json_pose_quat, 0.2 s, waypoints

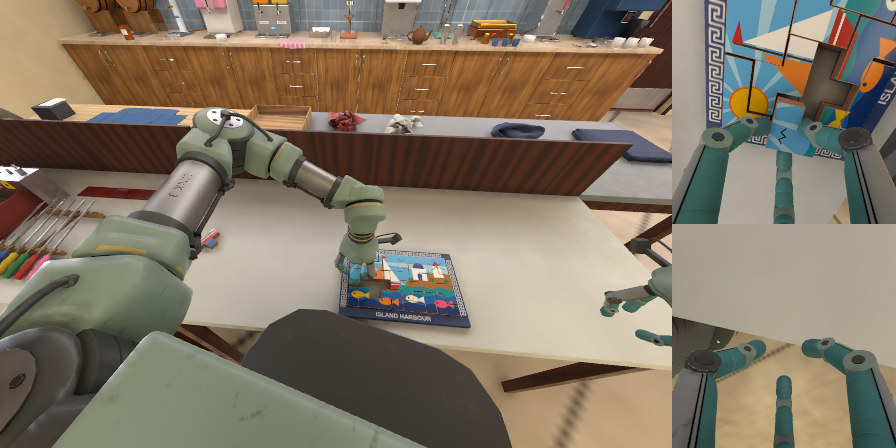R 431 -466 140, 0 0 -100, -3 -100 0, 44, tips 0 -30 146, 26 15 147, -26 15 146. L 418 74 47, 0 0 -100, -54 -84 0, 30, tips 0 23 147, 20 -11 147, -20 -11 146. Base. Head 19 48. Camera 100 23 588, 63 22 -75, 32 -95 0
{"right": {"position": [0.431, -0.466, 0.140], "rotation": [0.001, -1.000, 0.015, 0.002], "gripper": 0.044, "thumb": [0.000, -0.030, 0.146], "index": [0.026, 0.015, 0.147], "middle": [-0.026, 0.015, 0.146]}, "left": {"position": [0.418, 0.074, 0.047], "rotation": [0.002, 0.960, -0.281, 0.000], "gripper": 0.030, "thumb": [0.000, 0.023, 0.147], "index": [0.020, -0.011, 0.147], "middle": [-0.020, -0.011, 0.146]}, "base": [0.000, 0.000, 0.000], "head": [0.328, 0.839]}

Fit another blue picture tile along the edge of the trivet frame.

{"right": {"thumb": [0.000, -0.029, 0.146], "middle": [-0.025, 0.014, 0.146]}, "left": {"position": [0.417, 0.075, 0.045], "rotation": [0.000, 0.963, -0.268, -0.013], "gripper": 0.015, "thumb": [0.000, 0.011, 0.142], "index": [0.006, 0.000, 0.139], "middle": [-0.006, -0.003, 0.139]}, "head": [0.327, 0.839]}
